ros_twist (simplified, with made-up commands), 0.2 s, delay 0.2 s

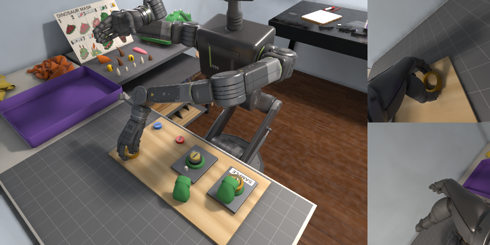R 511 -155 435, 77 63 -10, 63 -77 -1, 96, tips 15 -12 123, 21 106 124, 4 106 125, -13 107 122, -28 104 102. L 602 -68 26, -1 0 -100, -99 -17 1, 54, tips 15 -12 125, 24 -81 126, 6 -81 126, -10 -40 65, -21 -39 59. Base. Camera 934 515 733, -55 -50 -67, -66 75 -2

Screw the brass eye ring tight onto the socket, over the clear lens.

right_twist: {linear: {x: 0.000, y: 0.000, z: 0.000}, angular: {x: 0.00, y: 0.00, z: 0.00}}
right_gripper: {position: 0.096}
right_thumb: {thumb_x: 0.000, thumb_y: 0.000, thumb_z: 0.000}
right_index: {index_x: 0.000, index_y: 0.000, index_z: 0.000}
right_middle: {middle_x: 0.000, middle_y: 0.000, middle_z: 0.000}
right_ring: {ring_x: 0.000, ring_y: 0.000, ring_z: 0.000}
right_little: {little_x: 0.000, little_y: 0.000, little_z: 0.000}
left_twist: {linear: {x: -0.008, y: 0.019, z: 0.066}, angular: {x: 0.01, y: 0.01, z: 0.13}}
left_gripper: {position: 0.038}
left_thumb: {thumb_x: 0.000, thumb_y: -0.006, thumb_z: 0.000}
left_index: {index_x: 0.000, index_y: 0.006, index_z: -0.003}
left_middle: {middle_x: 0.000, middle_y: 0.006, middle_z: -0.003}
left_ring: {ring_x: 0.000, ring_y: 0.000, ring_z: -0.005}
left_little: {little_x: -0.001, little_y: 0.000, little_z: -0.005}
cmd_vel: {linear: {x: 0.000, y: 0.000}, angular: {z: 0.00}}
